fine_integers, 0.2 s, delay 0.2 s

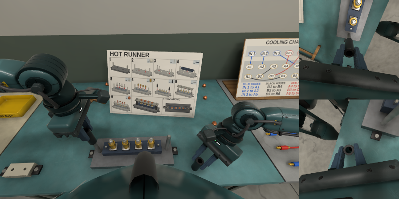R 253 -175 63, -24 40 -88, 86 51 0, 25. L 312 182 166, 0 -1 -100, -100 -1 0, 24. Base. Camera 110 -3 508, 70 -2 -71, -3 -100 0
25263,-17505,6304,-13374,-23445,-3350,2482,31235,18233,16597,22269,-22099,64,2364,0,0,0

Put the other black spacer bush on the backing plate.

25271,-17510,6323,-13384,-23447,-3345,38,31251,18231,12017,22264,-22101,81,0,-14,5,0
